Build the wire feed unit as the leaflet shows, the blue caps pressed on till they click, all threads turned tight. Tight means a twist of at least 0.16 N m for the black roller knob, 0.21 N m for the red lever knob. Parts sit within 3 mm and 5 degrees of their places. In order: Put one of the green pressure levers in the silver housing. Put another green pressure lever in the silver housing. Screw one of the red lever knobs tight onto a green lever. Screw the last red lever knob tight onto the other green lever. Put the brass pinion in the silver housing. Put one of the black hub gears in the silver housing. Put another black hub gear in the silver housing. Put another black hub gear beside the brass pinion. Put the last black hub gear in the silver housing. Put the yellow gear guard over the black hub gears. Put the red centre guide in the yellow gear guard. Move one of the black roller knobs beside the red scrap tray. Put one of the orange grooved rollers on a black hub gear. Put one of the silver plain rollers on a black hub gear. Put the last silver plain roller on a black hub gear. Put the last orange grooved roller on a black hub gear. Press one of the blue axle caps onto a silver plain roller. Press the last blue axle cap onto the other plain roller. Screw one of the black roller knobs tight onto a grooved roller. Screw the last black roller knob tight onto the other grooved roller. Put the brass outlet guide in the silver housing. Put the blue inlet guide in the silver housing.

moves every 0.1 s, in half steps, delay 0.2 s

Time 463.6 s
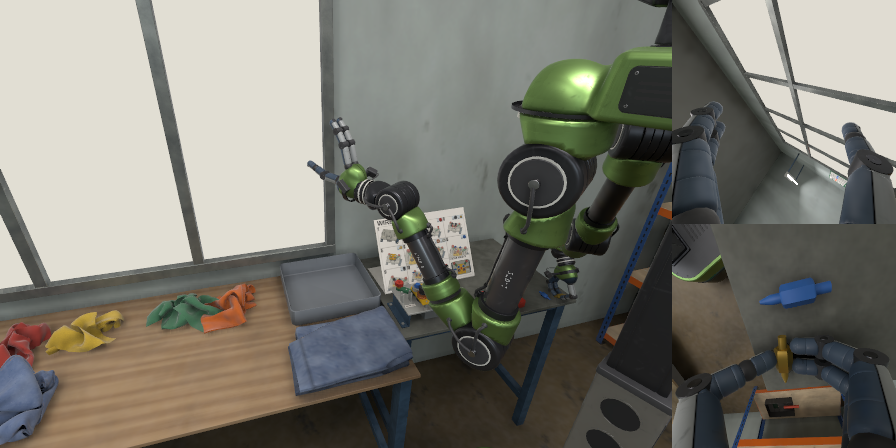C528 R720738537501600494482506598013t500485628i512514630m488515630e688641487 L493566468441438553454579541126t500575645i512426647m488426647e577649392

R501468497
R495454496503496501500
R482438496507484501500
R461430491512466501500
R421434483511436503500t500504498i500496499
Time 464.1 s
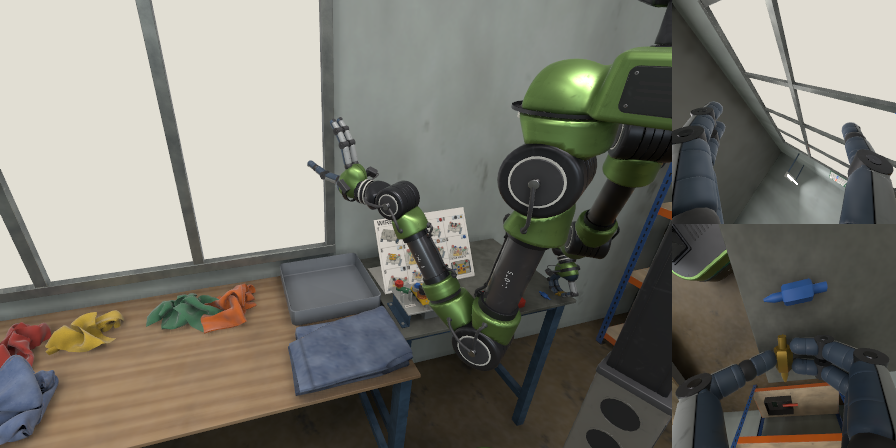C528 R720733537501600495480505598013t500485628i512514630m488514630e686644482 L493566468441438553454579541126t500575645i512426647m488426647e577649392

R386442476510412506500t500505498m500496499
R359454472509392509500t500506497i500495498m500495498
R350464472508384511500
R350470472509380513500t500507497i500494497m500495498
R352472472508380516500
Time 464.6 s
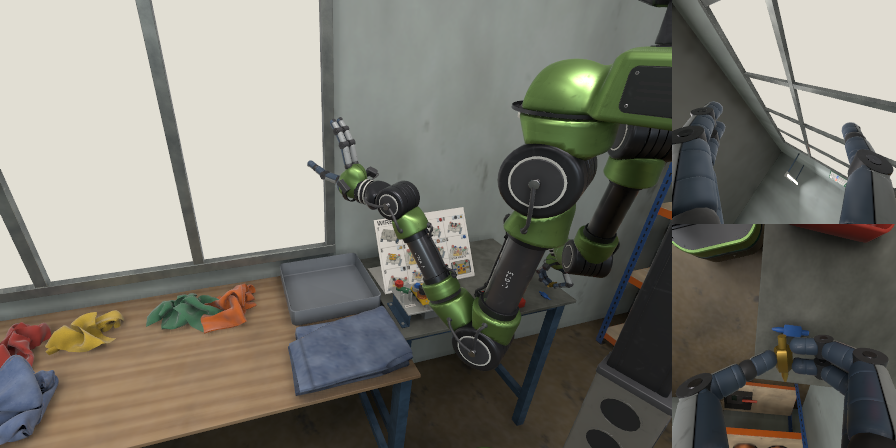C528 R701722535498600503436497577012t500485628i512514630m488514630e675649461 L493566468441438552454579541126t500575645i512426647m488426647e577649392

R353474473507380517500
R353474473503380519500
R352474476500380521500
R350474477498380522500
R348474478495380521500
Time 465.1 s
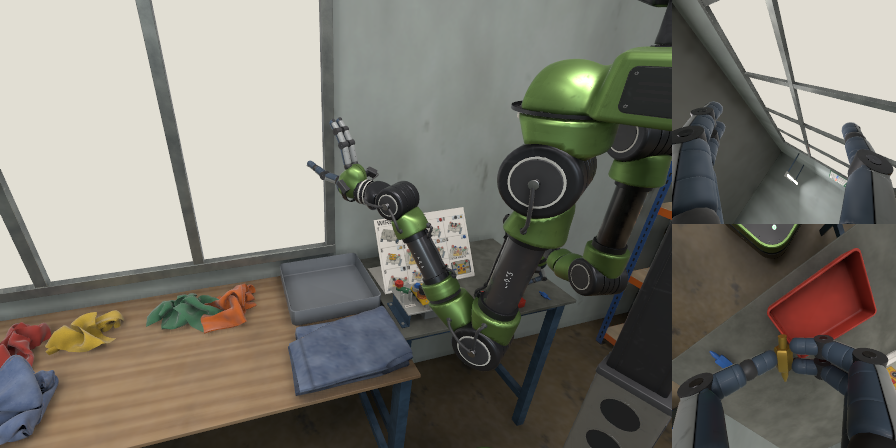C528 R671716531486599500401486505012t500486628i512514630m488514630e674650446 L492566467441438552454579541126t500575645i512426647m488426647e577649392

R348474478492380520500
R348474478489380517500
R347472479488380515500
R347472479484380513500
R345472480483380511500
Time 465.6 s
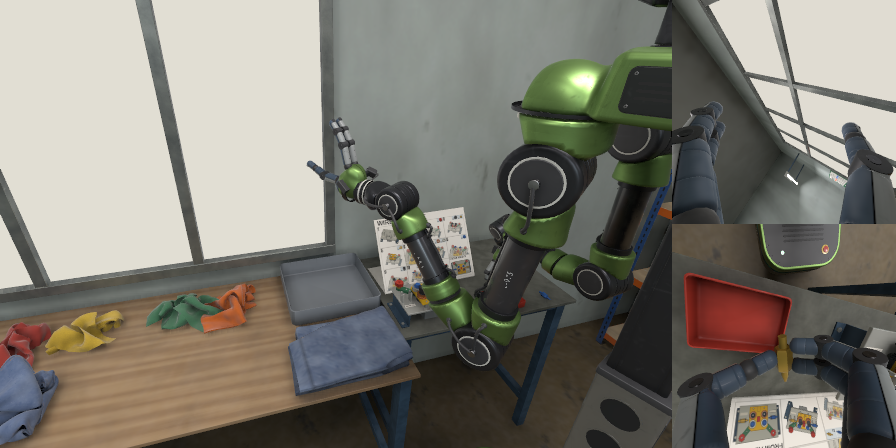C528 R641711527482596481431473433012t500486628i512514630m488514630e675650448 L492566468441438552454579541126t500575645i512426647m488426647e577649392

R349474480481384508500
R356478480482390505500
R381488484486408503500
R407502486488428502500
R441514490492454502500
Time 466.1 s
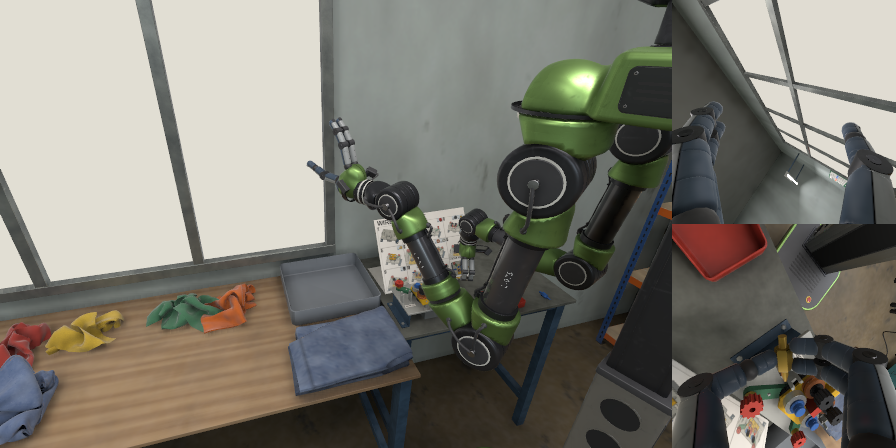C528 R612706523501592462499462408012t500486628i512514630m488514630e664649462 L492566468441438552454579541126t500575645i512426647m488426647e577649392

R469522493
R489518497
Rt500505498i500495498
Rt500504498i500496498m500496498
hold
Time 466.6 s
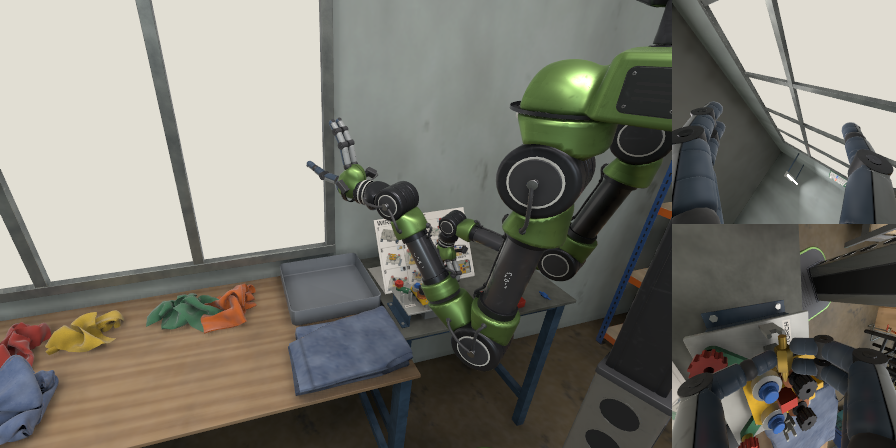C528 R602709522511591459523457413012t500486628i512514630m488514630e659648466 L492566467441438553454579541126t500575645i512426647m488426647e578649392

Rm500497499
hold
hold
R502498499
hold
